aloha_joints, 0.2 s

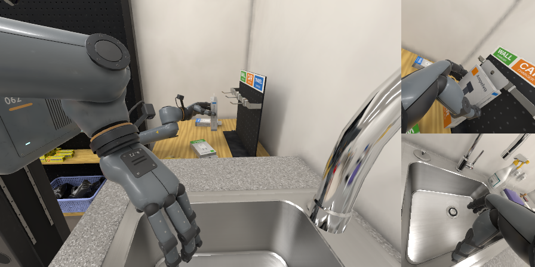R joints 110 89 -105 117 -108 75 -93, 522 -263 192, 0 0 -100, 82 -57 0, 96, tips 17 -13 122, 29 106 123, 6 107 125, -18 107 121. L joints 1 13 -4 111 -53 -54 141, 608 378 193, 99 4 -17, 3 -100 -6, 71, tips 17 -4 124, 28 -91 125, 6 -92 125, -17 -92 121. Torso joints 596. Base. Camera 593 -466 440, -5 92 -40, 100 5 0
[0.021, 0.220, -0.065, 1.932, -0.924, -0.938, 2.459, 0.74, 0.017, -0.004, 0.124, 0.028, -0.091, 0.125, 0.006, -0.092, 0.125, -0.017, -0.092, 0.121, 1.926, 1.552, -1.826, 2.046, -1.879, 1.306, -1.616, 1.00, 0.017, -0.013, 0.122, 0.029, 0.106, 0.123, 0.006, 0.107, 0.125, -0.018, 0.107, 0.121, 0.596, 0.000, 0.000, 0.000]

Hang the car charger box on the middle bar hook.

[0.119, 0.199, -0.079, 1.845, -0.949, -1.031, 2.527, 0.58, 0.018, -0.033, 0.121, 0.027, -0.075, 0.125, 0.006, -0.085, 0.124, -0.016, -0.087, 0.121, 1.926, 1.554, -1.826, 2.047, -1.878, 1.305, -1.617, 1.00, 0.017, -0.013, 0.122, 0.029, 0.106, 0.124, 0.006, 0.107, 0.125, -0.018, 0.107, 0.121, 0.596, 0.000, 0.000, 0.000]
